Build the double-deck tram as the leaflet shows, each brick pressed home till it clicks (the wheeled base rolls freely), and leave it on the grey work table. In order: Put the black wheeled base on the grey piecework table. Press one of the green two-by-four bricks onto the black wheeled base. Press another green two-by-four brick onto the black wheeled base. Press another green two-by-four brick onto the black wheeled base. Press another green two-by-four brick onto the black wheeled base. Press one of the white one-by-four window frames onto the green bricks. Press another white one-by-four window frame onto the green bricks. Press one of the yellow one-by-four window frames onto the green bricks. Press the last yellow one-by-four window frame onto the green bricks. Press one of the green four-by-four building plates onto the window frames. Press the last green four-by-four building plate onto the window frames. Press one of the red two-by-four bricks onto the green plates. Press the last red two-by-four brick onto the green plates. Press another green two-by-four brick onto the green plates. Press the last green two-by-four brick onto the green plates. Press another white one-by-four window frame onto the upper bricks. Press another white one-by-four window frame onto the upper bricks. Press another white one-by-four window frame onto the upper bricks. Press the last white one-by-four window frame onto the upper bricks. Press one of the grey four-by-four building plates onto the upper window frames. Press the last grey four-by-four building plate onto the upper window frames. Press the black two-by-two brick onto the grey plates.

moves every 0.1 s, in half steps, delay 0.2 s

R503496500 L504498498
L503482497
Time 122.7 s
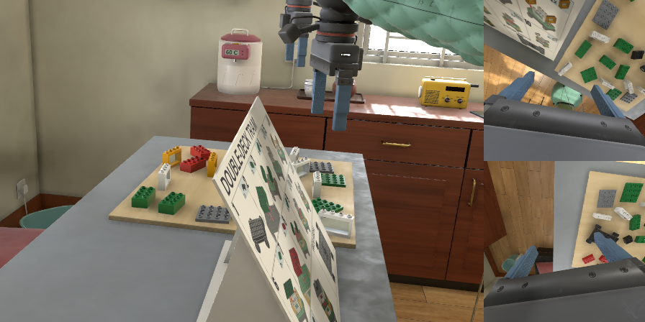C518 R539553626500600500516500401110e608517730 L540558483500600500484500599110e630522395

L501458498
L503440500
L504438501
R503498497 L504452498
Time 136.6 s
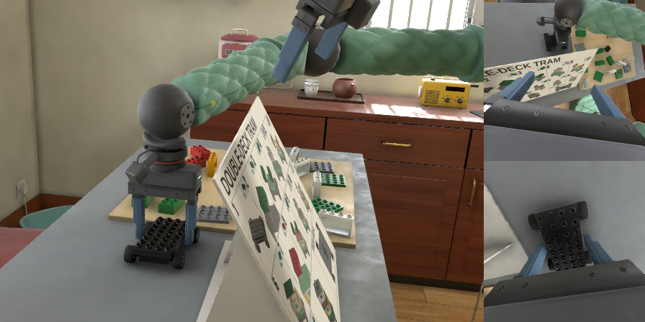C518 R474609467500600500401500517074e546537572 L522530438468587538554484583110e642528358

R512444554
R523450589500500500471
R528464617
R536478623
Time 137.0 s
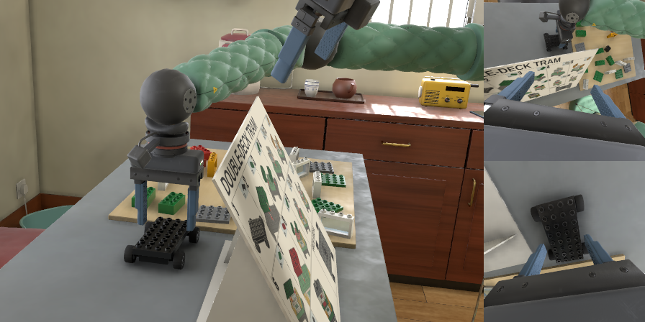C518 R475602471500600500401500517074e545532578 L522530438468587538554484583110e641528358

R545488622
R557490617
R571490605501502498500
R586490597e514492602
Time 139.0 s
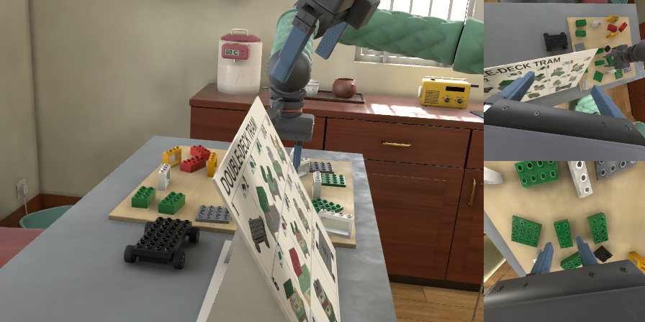C518 R526599526499600500402499518045e552524649 L522530438468587538554484583110e642528358

R502536501
R503522503
R502506501
hold
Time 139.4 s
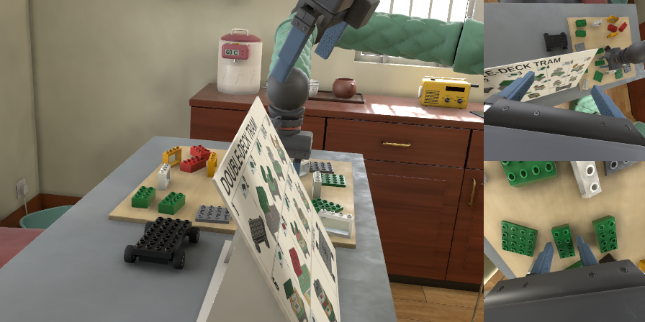C518 R526608526500600500402500519045e552527648 L522530438468587538554484583110e642527358

R502496501498500499473
hold
hold
R502500501
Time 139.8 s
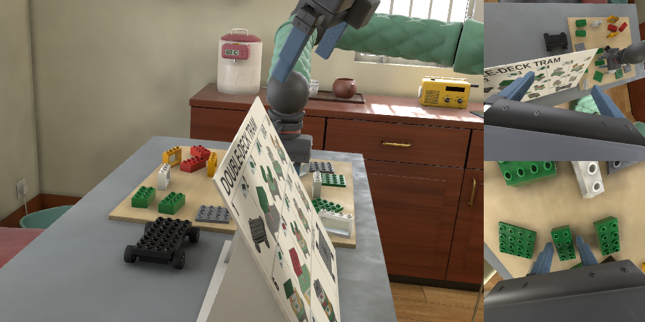C518 R526609526500600500402500519044e552528648 L522530438468587538554484583110e642528358

hold
hold
R502486504
R500470503
R499452502
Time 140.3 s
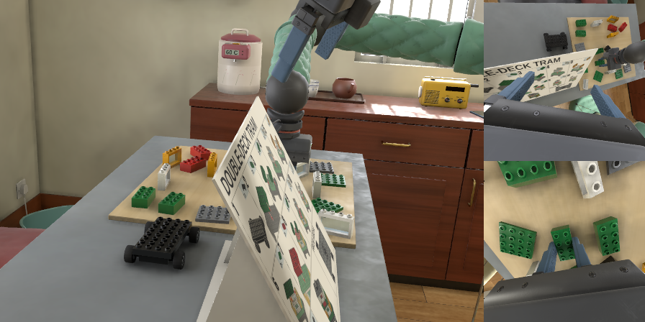C518 R526609526500600500402500519031e552528648 L522530438468587538554484583110e642528358

R494442498
R473438488
R451444478
R429458467e485488446
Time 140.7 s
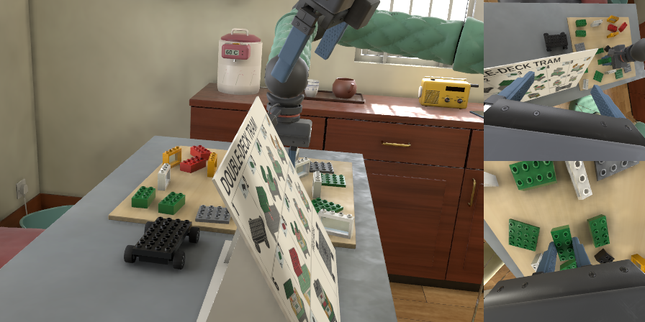C518 R525600526500600500402500519031e552525648 L522530438468587538554484583110e642528358

R416472457
R407486447
R404496437500498503500
R407502424
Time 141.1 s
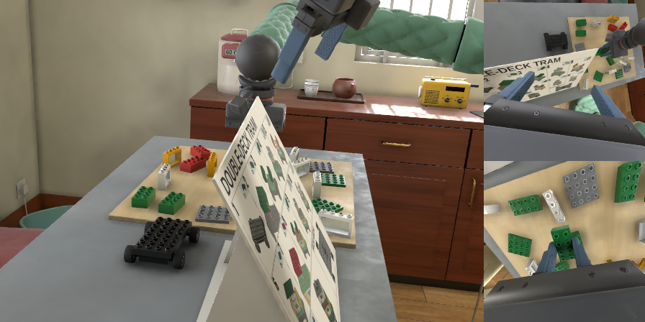C518 R509592518501600500402501519031e550521639 L522530438468587538554484583110e642528358

R416502413
R431504404
R444504395e490524357
R458506388e496522347
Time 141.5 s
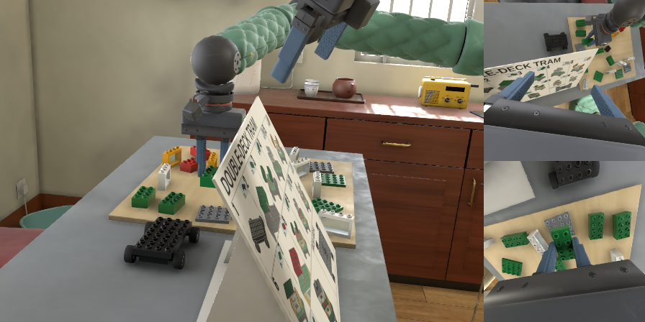C518 R490593501501600500402501518031e545524619 L522530438468587538554484583110e642528358

R466506390
R476512400499498502500
R485516418
R491518441
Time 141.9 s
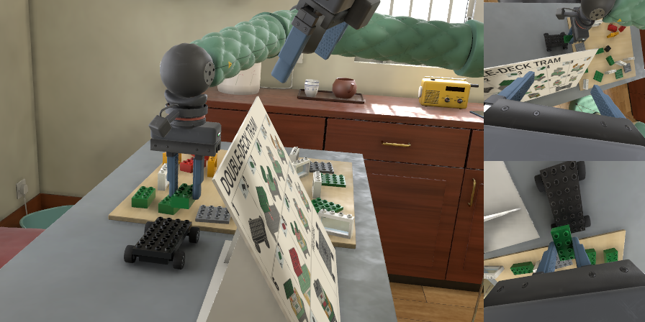C518 R480595478500600500402500518031e544526592 L522530438468587538554484583110e642528358

R496514458
R497512479
R500512490
hold
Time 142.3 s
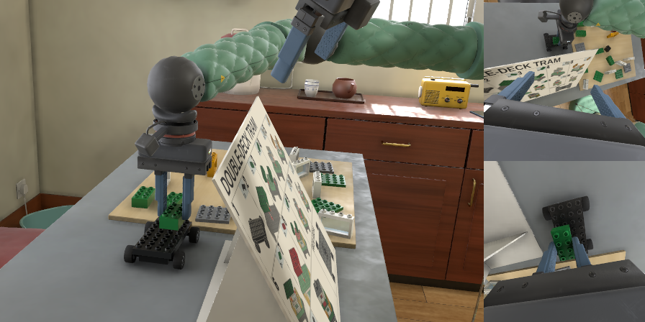C518 R478599466500600500402500518031e545530576 L522530438468587538554484583110e641528358

hold
hold
R503498503
hold
hold
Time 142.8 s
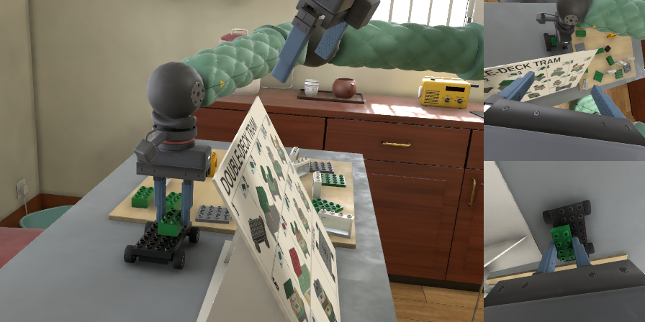C518 R478600466500600500402500518031e546532574 L522530438468587538554484583110e642528358

hold
R502504504
R502510507
R503512505
R502504504
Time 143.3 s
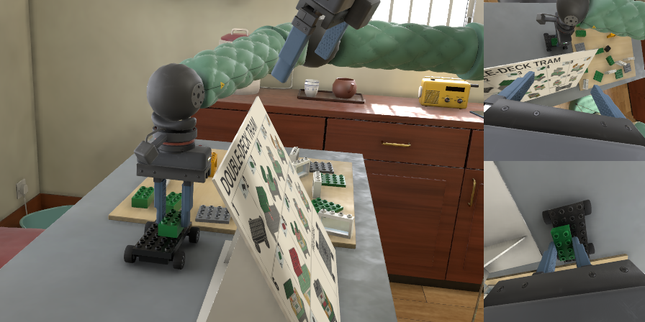C518 R478601466500600500402500518031e546532574 L522530438468587538554484583110e642528358

R502502501
R503504503
R503512503
R503518503
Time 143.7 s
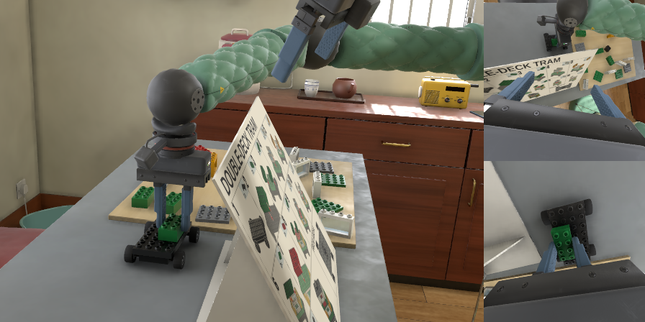C518 R478603466500600500402500518031e546533574 L522530438468587538554484583110e642528358

R503524503
R502528501
R502524501
R503522503
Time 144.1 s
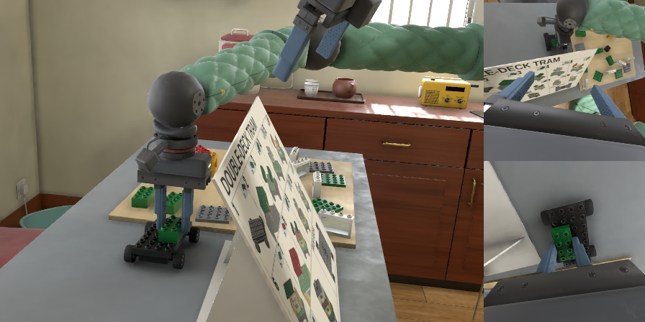C518 R478604466499600500402500518031e546534574 L522530438468587538554484583110e641528358

R503512505
R503500505
R502498504
hold
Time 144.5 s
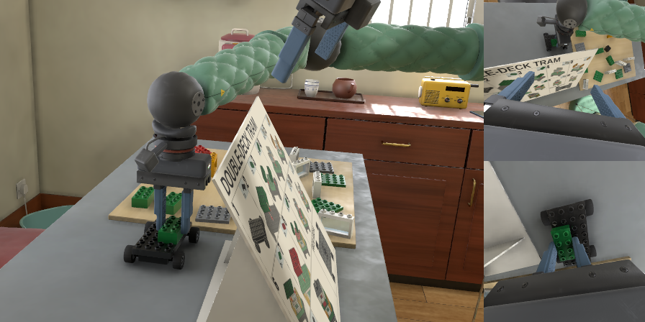C518 R478604466500600500402500518031e546534573 L522530438468587538554484583110e641528358

R503496505
hold
hold
R503498503500500500511
